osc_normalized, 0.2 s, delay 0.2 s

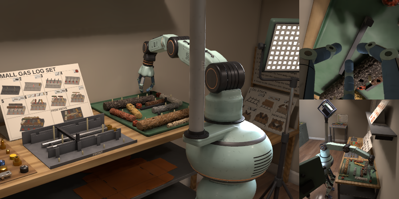R 712 -189 68, 14 6 -99, -99 -1 -14, 32, tips 0 -24 146, 21 12 146, -21 12 147. Base. Camera -848 1095 636, 73 -62 -30, -64 -77 3

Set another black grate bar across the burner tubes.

[0.001, -0.003, 0.000, 0.000, 0.000, 0.000, 0.55, 0.000, 0.000, 0.000, 0.000, 0.000, 0.000, 0.000, 0.000, 0.000, 0.000, 0.000, 0.000]
